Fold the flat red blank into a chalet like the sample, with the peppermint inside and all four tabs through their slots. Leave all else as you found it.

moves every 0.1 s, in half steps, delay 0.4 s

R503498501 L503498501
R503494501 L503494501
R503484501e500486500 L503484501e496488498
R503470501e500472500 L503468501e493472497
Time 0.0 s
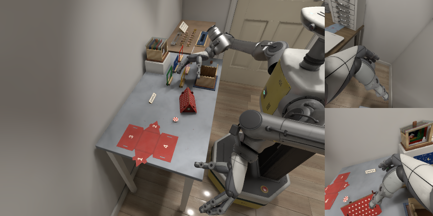C548 R532635437460560431416505554104t509490633i525612635m507613635r489613631e606637532 L525629290422562505493483598104t509510633i525388635m507387635r489387631e618555263

R503456501e500460500 L502456499e494460499
R503448501e497454499 L502448499e501456502
R501448502e497452499 L503448501e503456501
R501450502e497454499 L503450501e500458500
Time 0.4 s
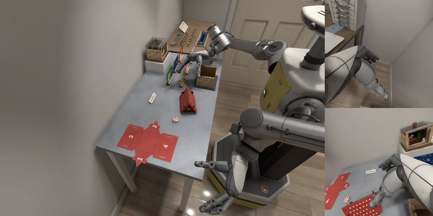C548 R532632437460560431416505554104t509490633i525612635m507613635r489613631e605636532 L525627290422562505493483598104t509510633i525388635m507387635r489387631e618554263

R502454499e499458498 L503454501e497460499
R502458499e500460500 L503456501e496460498
R503460501e502462499 L503458501e493460497
R503458501e503460501 L503456501e493458497
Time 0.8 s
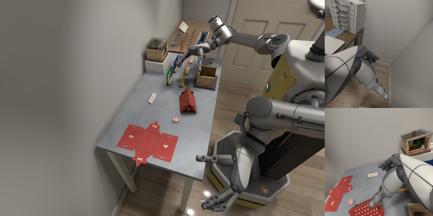C548 R532622438460560431416505554104t509490633i525612635m507613635r489613631e605626532 L525617290422562505493483598104t509510633i525388635m507387635r489387631e619545263

R503454501e500456500 L503454501e494458499
R503456501e500458500 L503456501e494460499
R503458501e500460500 L502458499e494462499
R503464501e503466501 L502464499e491464496
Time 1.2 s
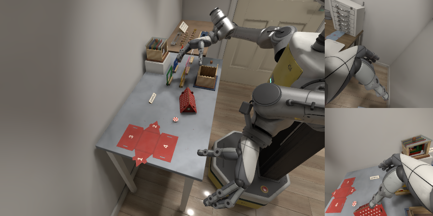C548 R532613438460560431416505554104t509490633i525612635m507613635r489613631e605617532 L525608290422562505493483598104t509510633i525388635m507387635r489387631e619536263

R503476501e504476500 L503478501e487474494
hold
hold
hold
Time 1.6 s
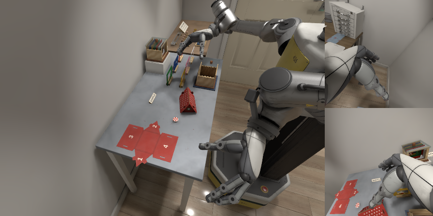C548 R532604437460560431416505554104t509490633i525612635m507613635r489613631e605608532 L525599289422562505493483598104t509510633i525388635m507387635r489387631e619527263

hold
R503498501
B501503500
B505513500
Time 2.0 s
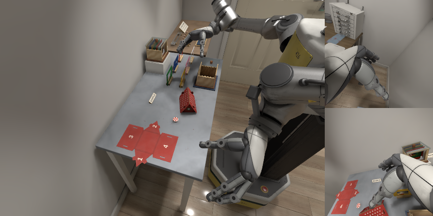C548 R532603437460560431416505554104t509490633i525612635m507613635r489613631e606605532 L525597290422562505493483598104t509510633i525388635m507387635r489387631e618523263

B509526500
B513536499
B513536499
B509525500
L508492505
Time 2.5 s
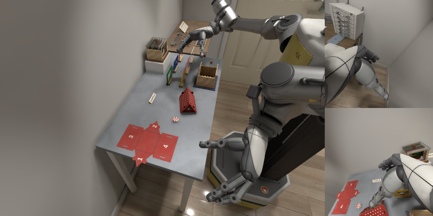C548 R532602437460560431416505554104t509490633i525612635m507613635r489613631e604605530 L525596289421562505493483598104t509510633i525388635m507387635r489387631e616523261

hold
hold
hold
hold
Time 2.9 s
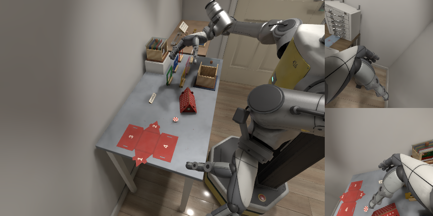C548 R521603422460561432416506554104t509490633i525612635m507613635r489613631e596605518 L514599275422562506493482598104t509510633i525388635m507387635r489387631e608523249

hold
hold
hold
hold
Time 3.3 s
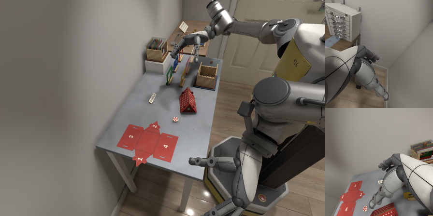C548 R524602425459560431416505554104t509490633i525612635m507613635r489613631e597605518 L517596277421562505493483598104t509510633i525388635m507387635r489387631e609523250

hold
hold
Ri499500500m500496500
Ri497500500m499475496r499483501
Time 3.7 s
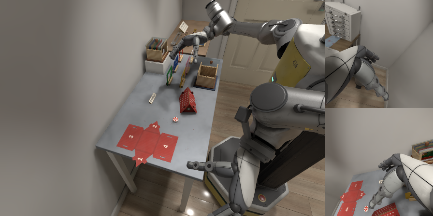C548 R523602424460560431416505554104t509490633i525612635m507613635r489613631e596605518 L516597276422562505493483598104t509510633i525388635m507387635r489387631e609523249

Ri494500500m499446477r499454491
Ri493500499m500445458r500435460
Rm501467455r501453443
Rm501488474r502481454
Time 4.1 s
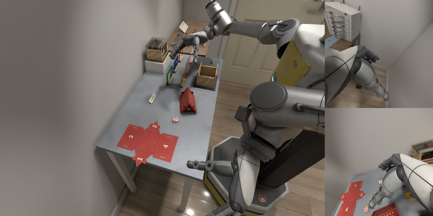C548 R523602424460560431416505554104t509490633i525612635m507612635r489613631e596605518 L516597276422562505493483598104t509510633i525388635m507387635r489387631e608523249

hold
Rm500499494r500500494
Rr500500498
hold
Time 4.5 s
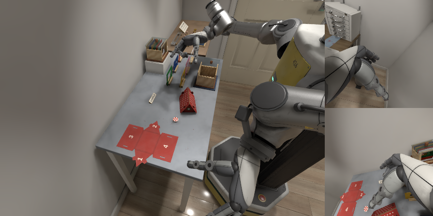C548 R523602424460560431416505554075t509490633i517612634m506550594r488545593e596605518 L516597276422562505493483598104t509510633i525388635m507387635r489387631e608523249

R503498498
R506500491496498498500
R511500476488494493500e493502497
R515500460479490490500e491498494
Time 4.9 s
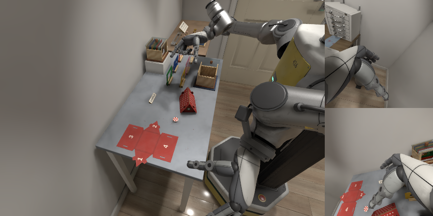C548 R523602424460560431416505554074t509490633i517612634m506547581r489543572e596605518 L516597276422562505493483598104t509510633i525388635m507387635r489387631e608523249

R523498443470486483500e488498496
R530494429462482477500e484500489
R537488417452480469500e480502487
R545478410443480463500e478502483
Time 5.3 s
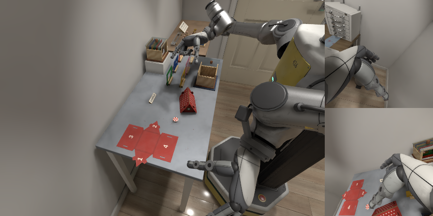C548 R524603422462559428415509552074t509490633i517612634m506547581r489543571e595605518 L516597276422562505493483598104t509510633i525388635m507387635r489387631e609523249

R550468407437480453500e474502486
R547454411429482441500e472498482
R541440415423486431500e470500479
R527426423421490420500e466500472
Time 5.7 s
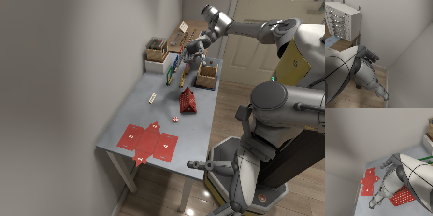C548 R530601406480542411414535536074t509490633i517612634m506547581r489543571e592605515 L516597276422562505493483598104t509510633i525388635m507387635r489387631e608523249

R506420435419496409500e464500469
R478420447418502398500e462502467
R446430461420508390500e461500465
R415450474423514383500e462500463
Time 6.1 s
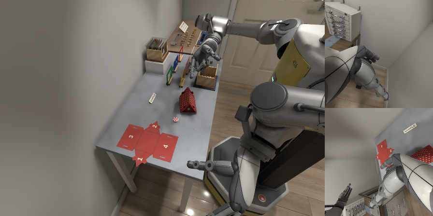C548 R540590386499497400435576498074t509490633i517612634m506547581r489543571e585604511 L516597276422562505493483598104t509510633i525388635m507387635r489387631e609523249

R387476482425522375500e461500461
R372504484430530371500
R378522476434534374500
R407528462439534385500e447476439
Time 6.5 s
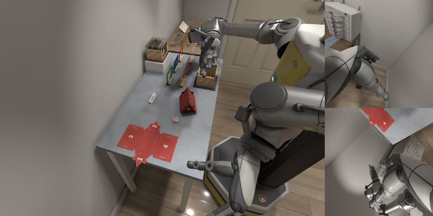C548 R535572375476449417498585448074t509490633i517612634m506547581r489543571e577602505 L516597276422562505493483598104t509510633i525388635m507387635r489387631e608523249

R444530446446534397500e443472425
R475536435454534406500e443462418
R497550436464536414500e447448417
R514566444476538421500e454448416
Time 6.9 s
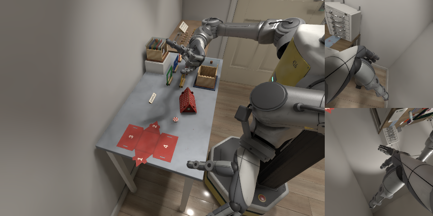C548 R507572372419465453539527412074t509490633i517612634m506547581r489543571e568598496 L516597276422562505493483598104t509510633i525388635m507387635r489387631e609523250

R526578455484542427500e461446416 Le496504498
R536586470491546434500e466446417
R544586487501548445500e472446423
R548582500507548455500e479446423
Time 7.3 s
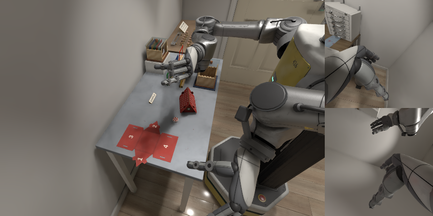C548 R498582360404518479516473405074t509490633i517612634m506547581r489543571e556591480 L516597276422562505493483598104t509510633i525388635m507387635r489387631e608523250

R551574513511548465500e484450427
R550560523514546474500e488460429
R548548531517542482500e493464436
R543540534519538488500e496466441
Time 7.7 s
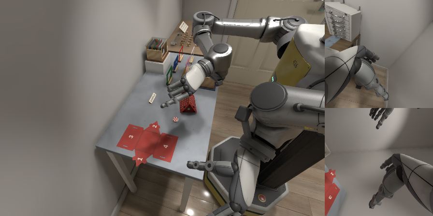C548 R504602354420560505471469410074t509490633i517612634m506547581r489543571e549580463 L516597276422562505493483598104t509510633i525388635m507387635r489387631e608523249

R538530533517534494500e497472447
R533518529515528498500e500474455
R529510527513522499500e501482464
R520504520510516501500e502486473
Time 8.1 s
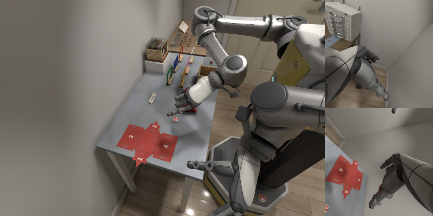C548 R515616359439572533439485422074t509490633i517612634m506547581r489543571e547572449 L516597276422562505493483598104t509510633i525388635m507387635r489387631e608523249

R513502513508510502500
R507502507
R505498504500502500500
hold
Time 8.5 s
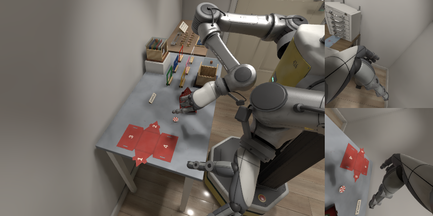C548 R522621366450569552424494435074t509490633i517612634m506547581r489543571e546567441 L516597276422562505493483598104t509510633i525388635m507387635r489387631e608523249

hold
hold
hold
hold
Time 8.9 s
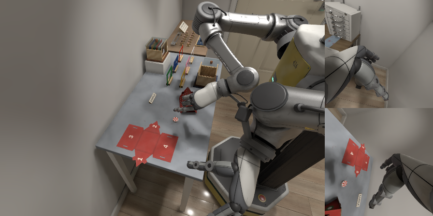C548 R523622368452567557421496439074t509490633i517612634m506547581r489543571e546566439 L516597276422562505493483598104t509510633i525388635m507387635r489387631e609523250

R504498502
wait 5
Li498500500m499510500r500504501
Li495500500m498537491r499525499
Li493500500m499558467r499561478
Li494500500m501549451r500562450
Lr502536445
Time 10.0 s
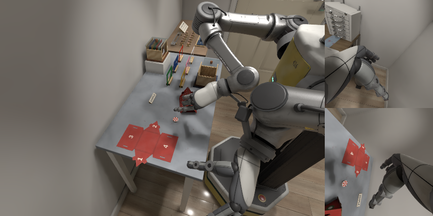C548 R523622368452567557421496439074t509490633i517612634m506547581r489543571e546566439 L516597276422562505493483598104t509510633i525388635m506388635r489387631e609523250

hold
Lm501502492
Lr500500496
Lm500500496
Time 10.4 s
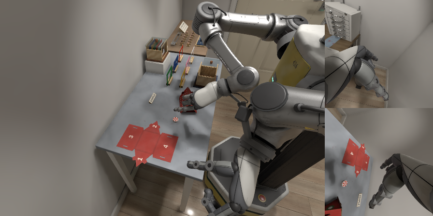C548 R523622368452567557421496439074t509490633i517612634m506547581r489543571e546566439 L516597276422562505493483598075t509510633i517388635m506450594r488455594e609523250

hold
L504500502502500499500
L505506508505500497500
L506514517510502494500
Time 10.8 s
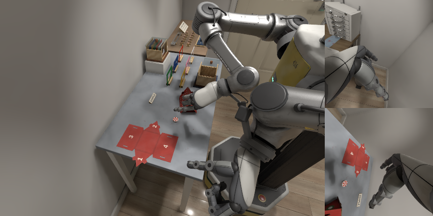C548 R523622368452567557421496439074t509490633i517612634m506547581r489543571e546566439 L516597276422562505493483598073t509510633i517388634m507453581r489457572e609523250

R503498501 L510524527520504490500
L512530537526504486500
L515534550533504484500
L514534562540504481500e487514487
L512530575548506482500e488516489
